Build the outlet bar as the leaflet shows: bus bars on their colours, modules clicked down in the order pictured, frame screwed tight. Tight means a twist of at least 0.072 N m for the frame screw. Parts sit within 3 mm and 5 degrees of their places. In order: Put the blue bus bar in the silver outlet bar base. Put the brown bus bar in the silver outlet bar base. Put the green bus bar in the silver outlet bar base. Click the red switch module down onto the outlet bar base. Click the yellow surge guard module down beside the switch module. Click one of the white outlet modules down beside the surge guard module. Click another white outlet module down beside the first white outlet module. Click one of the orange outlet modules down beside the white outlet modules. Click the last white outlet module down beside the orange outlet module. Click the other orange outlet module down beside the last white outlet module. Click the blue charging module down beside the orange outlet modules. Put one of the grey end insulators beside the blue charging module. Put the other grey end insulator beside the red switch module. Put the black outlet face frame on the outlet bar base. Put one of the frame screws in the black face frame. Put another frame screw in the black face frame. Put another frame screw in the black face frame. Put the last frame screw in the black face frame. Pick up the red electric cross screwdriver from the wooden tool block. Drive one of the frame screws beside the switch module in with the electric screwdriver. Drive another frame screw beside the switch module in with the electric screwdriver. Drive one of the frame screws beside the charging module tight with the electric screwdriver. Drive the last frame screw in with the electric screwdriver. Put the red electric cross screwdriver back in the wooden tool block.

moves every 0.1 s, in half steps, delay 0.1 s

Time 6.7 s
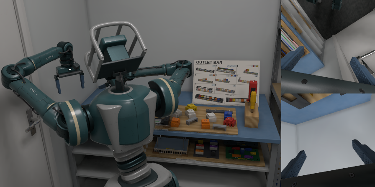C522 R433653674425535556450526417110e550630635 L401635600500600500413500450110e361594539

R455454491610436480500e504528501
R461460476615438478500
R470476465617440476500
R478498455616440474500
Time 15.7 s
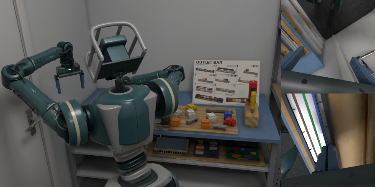C522 R470703653507600498524500597002e539635639 L401635600500600500413500450110e361594539

hold
hold
R500500500500500498510
R500500500500500498507
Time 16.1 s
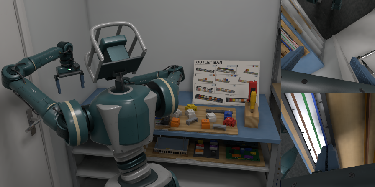C522 R470703654507600499524500597006e539635639 L401635600500600500413500450110e361594539

hold
hold
R500498500
R500480500
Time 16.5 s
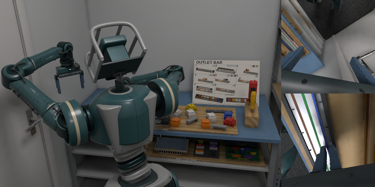C522 R470703654508600499524499597009e539635639 L401635600500600500413500450110e361594539

R501460504500500500510
R508468535501500504500
R515494572502500509500
R520510585501500511500
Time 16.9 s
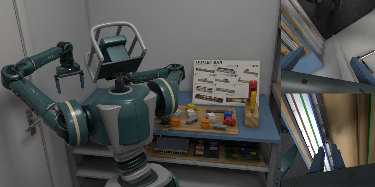C522 R472698661505600499524500597019e541633639 L401635600500600500413500450110e361594539

R517512581501500511500
R514510566502500507500
R513510553
R508506533
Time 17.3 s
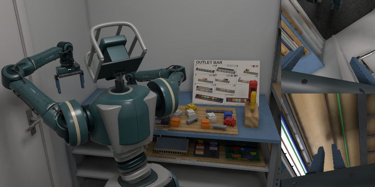C522 R475700675500600500524500597019e541635639 L401635600500600500413500450110e361594539

hold
R500500500
hold
R500504500500500500497
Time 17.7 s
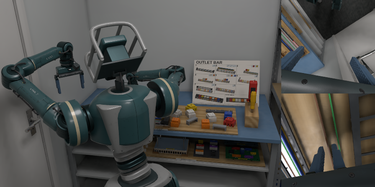C522 R476701677500600500524500597019e541636639 L401635600500600500413500450110e361594539

R500518500
R500536498
R500534498
R500520500
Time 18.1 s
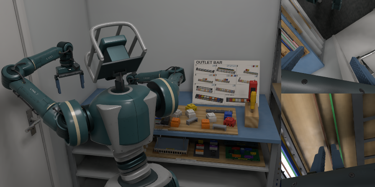C522 R476706676500600500524500597016e540638639 L401635600500600500413500450110e361594539

hold
hold
R500500500500500500484
hold
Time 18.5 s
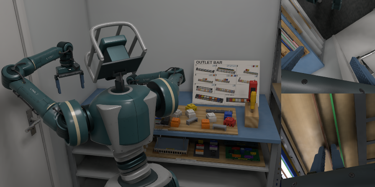C522 R476707677500600500524500597013e540638639 L401635600500600500413500450110e361594539

hold
hold
hold
hold
R500476500
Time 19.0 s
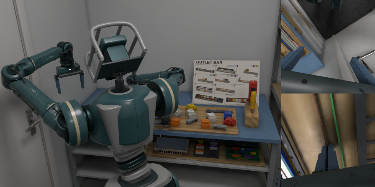C522 R476707677500600500524500597002e540638639 L401635600500600500413500450110e361594539

R500454494
R490440465
R482446432e514472495
R477462412e516476494
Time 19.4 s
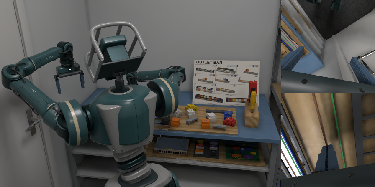C522 R474698672500600500524500597002e543634638 L401635600500600500413500450110e361594539

R476482407
R478496414
R482500425
R485504436
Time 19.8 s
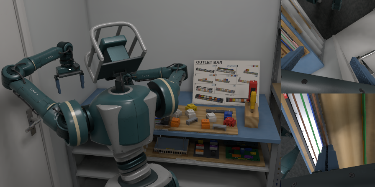C522 R470695654500600501524499597002e544632638 L401635600500600500413500450110e361594539

R486506449
R491504469
hold
hold
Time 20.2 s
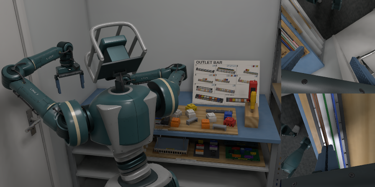C522 R468696645500600500524500597002e543633638 L401635600500600500413500450110e361594539

hold
R500500502
R501506502
R501510502
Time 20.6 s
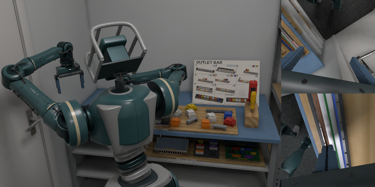C522 R468696645500600500524500597002e543633638 L401635600500600500413500450110e361594539

R501510502
R502510500
R500510500
R500512500
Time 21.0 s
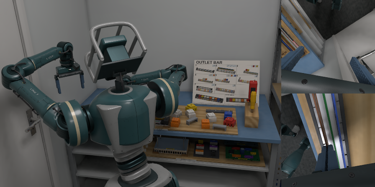C522 R468699645500600500524500597002e543634638 L401635600500600500413500450110e361594539

R500512500
R500510500
R500510500
R500510500
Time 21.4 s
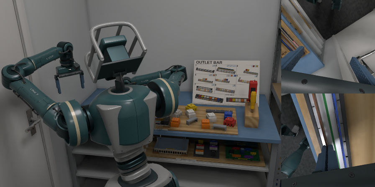C522 R468701645500600500524500597002e543635638 L401635600500600500413500450110e361594539

R500508500
R501506502
R500504500
R500504498
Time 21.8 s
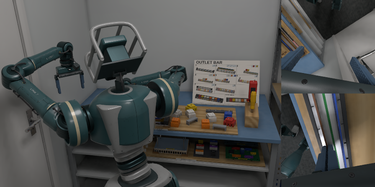C522 R468702645500600500524500597002e542635638 L401635600500600500413500450110e361594539

R501506496
R500506498
R500506500
R500510502
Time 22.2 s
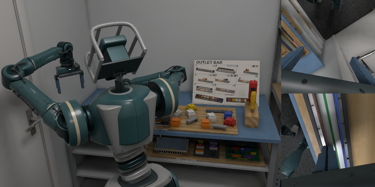C522 R468703645501600500524500597002e542636638 L401635600500600500413500450110e361594539

R500514502
R500500502500500500500
hold
hold
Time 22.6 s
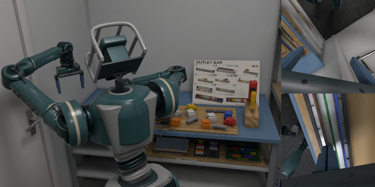C522 R468703645501600500524500597002e542636638 L401636600500600500413500450110e361594539

hold
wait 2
R500502500500502502500
R501504502
hold
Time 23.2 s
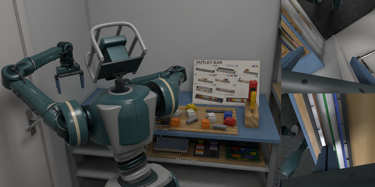C522 R468703645501600500524500597002e542636638 L401635600500600500413500450110e361594539

R501504504
R501504502
R500504500
R499504498
R499504496
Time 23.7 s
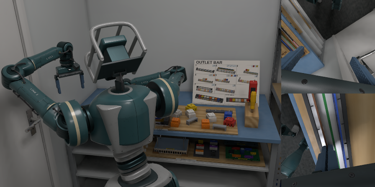C522 R468703645501600500524500597002e542636638 L401635600500600500413500450110e361594539

hold
R500504500
hold
R501498502
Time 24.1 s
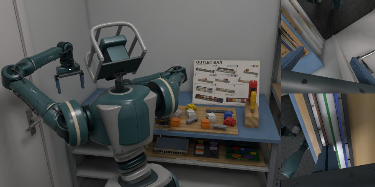C522 R468704645499600500524500597002e543636638 L401635600500600500413500450110e361594539

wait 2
R500502502
R500506502
R500510502
R502508500
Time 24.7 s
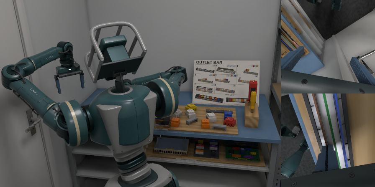C522 R468704645499600500524500597002e543636638 L401635600500600500413500450110e361594539

R502508500
R500500502
hold
hold
hold
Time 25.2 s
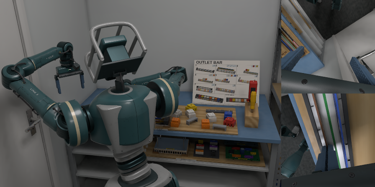C522 R468704645499600500524500597002e543637638 L401635600500600500413500450110e361594539

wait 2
R501502502500500498510
R501502502500500498507
R502500500
hold
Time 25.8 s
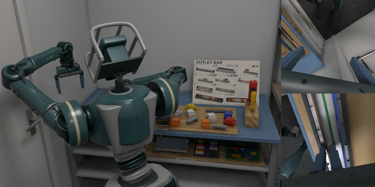C522 R468704645500600500524500597009e542637638 L401635600500600500413500450110e361594539

R500488498
R500468500
R505462522500500500510
R515478564
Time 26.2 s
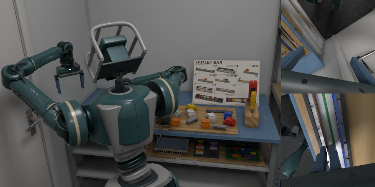C522 R468700646500600500524500597009e543635638 L401635600500600500413500450110e361594539

R524498599
R527506612
R526506608
R523506597
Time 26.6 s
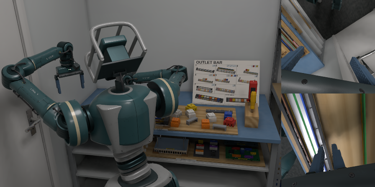C522 R472699663500600499525501597019e543635638 L401635600500600500413500450110e361594539

R520508583
R516510568
R511508548
R504504524
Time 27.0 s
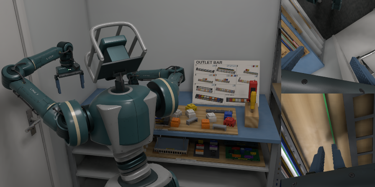C522 R477700680500600499524501597019e539637639 L401635600500600500413500450110e361594539

R500502506
hold
hold
R500520500502500500497
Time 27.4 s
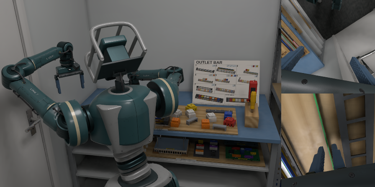C522 R477701683500600500524501597019e538637639 L401635600500600500413500450110e361594539

R500538500
R500534498
R500516500
R498504500500500500500
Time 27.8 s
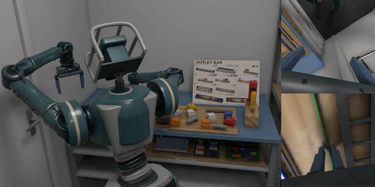C522 R477707683500600500524500597016e538639639 L401635600500600500413500450110e361594539

hold
R500500500
R500500500500500500484
R500500500
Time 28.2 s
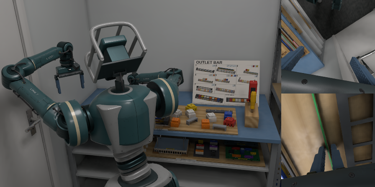C522 R477707683500600500524500597016e538639640 L401635600500600500413500450110e361594539

hold
hold
hold
hold
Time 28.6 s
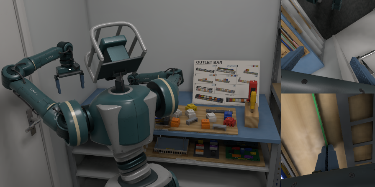C522 R477707683500600500524500597002e538639640 L401635600500600500413500450110e361594539

R500476500
R499454496e506474500
R490440465
R482446425
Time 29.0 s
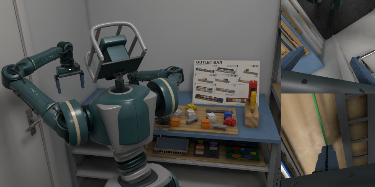C522 R477700681500600500524500597002e540635639 L401635600500600500413500450110e361594539

R477462403
R476482401
R478496408
R480502417
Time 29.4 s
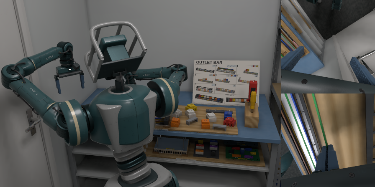C522 R472695661500600501524499597002e544633638 L401635600500600500413500450110e361594539

R483504430
R488504443
R492502467
hold
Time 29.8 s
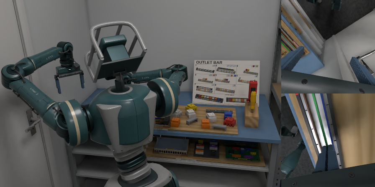C522 R469695649500600501524499597002e544634638 L401635600500600500413500450110e361594539

hold
hold
R500502500
R500506500
R500510500
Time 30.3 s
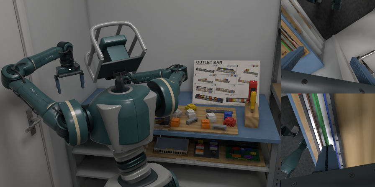C522 R469696649500600500524500597002e544634638 L401635600500600500413500450110e361594539

R500512500
R500512498
R500510498
R500510500
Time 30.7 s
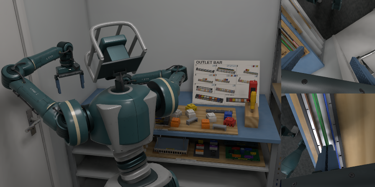C522 R469698649500600500524500597002e543635638 L401635600500600500413500450110e361594539

R500510500
R500512500
R500510500
R500510500
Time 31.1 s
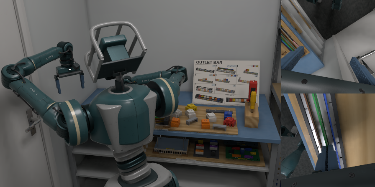C522 R469701649500600500524500597002e543636638 L401635600500600500413500450110e361594539

R500508500
R500506502
hold
R499502498e498494501
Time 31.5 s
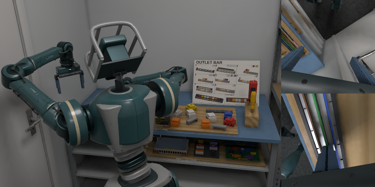C522 R469703649500600500524500597002e543637638 L401635600500600500413500450110e361594539

R499504496
R500504498
R502506500
R502508500
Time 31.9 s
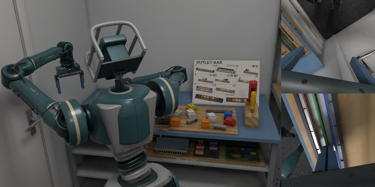C522 R469704649500600500524500597002e543636638 L401635600500600500413500450110e360594539

R500510500
R500508500
hold
R500500502
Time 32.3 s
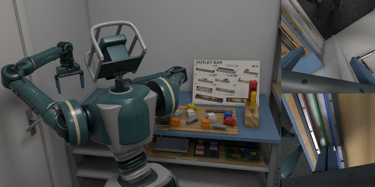C522 R469704649500600501524499597002e543637638 L401635600500600500413500450110e360594539

hold
hold
hold
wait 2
R500500500500500500510
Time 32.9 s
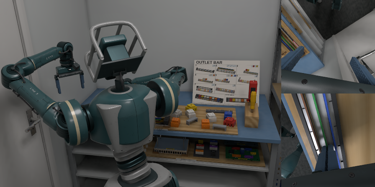C522 R469704649500600500524500597002e543637638 L401635600500600500413500450110e360594539

R500500498500500500507
hold
R500500500
hold
R500486500
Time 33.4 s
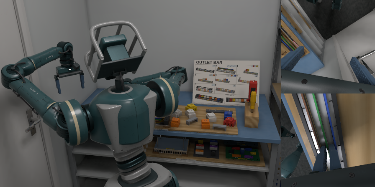C522 R469704649500600500524500597009e543637638 L401635600500600500413500450110e360594539

R500464500500500500540
R528452495500510500540
R569454487500524500540
R606468481500538500533
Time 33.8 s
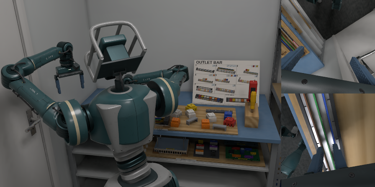C522 R473697648500600500529500596027e545634637 L401636600500600500413500450110e361594539

R619482479498546500500
R622494475498550500500
R619498477498552500500
R621500477499552498500
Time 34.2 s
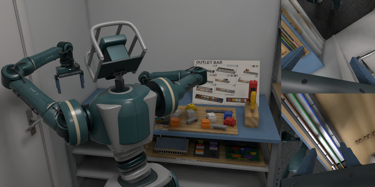C522 R501693643499600500563500578056e573635619 L401635600500600500413500450110e360594539

R621502477499550498500
R621500477500550500500
R621500477500550500500
R621500479500550498500e549516380
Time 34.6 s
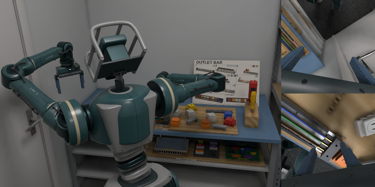C522 R527693639499600500587501550056e589637595 L401635600500600500413500450110e360594539

R621500479499550498500e538516384
R621500479498550500500e527516385
R621500477498550500500e517508393
R621500479500550498500e508508403
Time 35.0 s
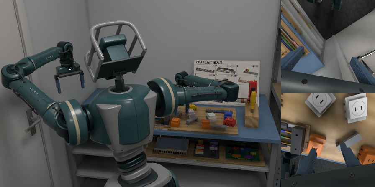C522 R552693634499600500599501515056e595640571 L401635600500600500413500450110e360594539

R621500479500550498500e501506416
R621500479500550498500e496508427
R623500480500550498500e494504441
R621502479500550500500e494502451
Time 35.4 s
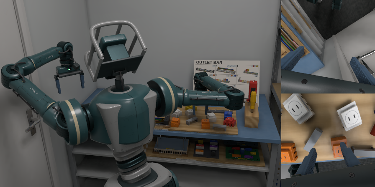C522 R578693629500600501598500478056e595641555 L401635600500600500413500450110e360594539

R616500480498548500500e495504464
R608502482499544498500
R597508483500536498500
R582514486500524498500
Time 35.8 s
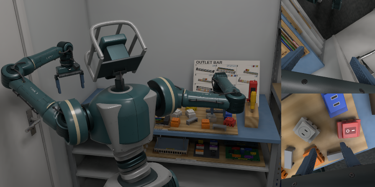C522 R601694625500600500586500449056e594641549 L401635600500600500413500450110e360594539

R565518490
R541514494
R519506499
Re500506500
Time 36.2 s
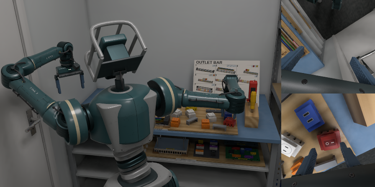C522 R611697623500600500583500445056e594641549 L401635600500600500413500450110e360594539

hold
hold
R500502500
R507508504
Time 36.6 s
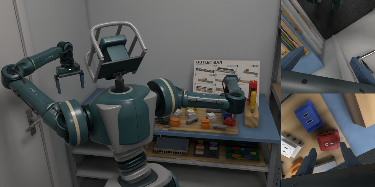C522 R611697623500600500584500445056e594642549 L401635600500600500413500450110e361594539

R515516506
R511522505
R504524501500502500460
R500514500500502500460
